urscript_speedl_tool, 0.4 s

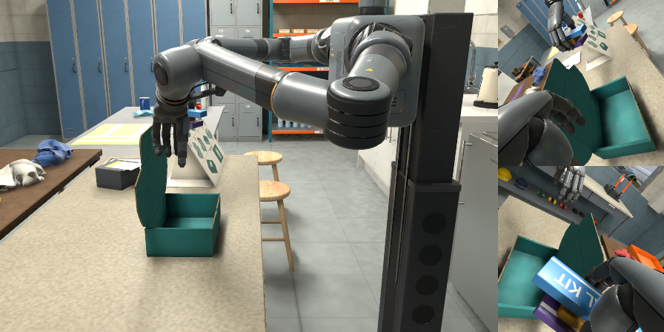R -197 259 1347, 1 100 0, -47 0 -88, 51, tips 16 13 124, 27 81 125, 6 81 125, -16 81 121. L -158 262 960, -1 100 0, 36 1 -93, 69, tips 17 -4 123, 27 -89 124, 6 -89 124, -16 -90 121. Base. Camera 1325, 0 29 96, 100 0 0

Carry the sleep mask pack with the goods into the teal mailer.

speedl(in_tool([0.149, 0.066, 0.105, 0.01, 0.00, 0.58]), a=5) # right
rq_move(160) # right
set_thumb([0.000, 0.000, 0.000]) # right
set_index([0.000, 0.000, 0.000]) # right
set_middle([0.000, 0.000, 0.000]) # right
set_ring([0.000, 0.000, 0.000]) # right
speedl(in_tool([-0.030, -0.028, 0.022, 0.08, -0.20, 0.66]), a=5) # left
rq_move(73) # left
set_thumb([0.000, 0.000, 0.000]) # left
set_index([0.000, 0.000, 0.000]) # left
set_middle([0.000, 0.000, 0.000]) # left
set_ring([0.000, 0.000, 0.000]) # left
set_base([0.000, 0.000, 0.000])
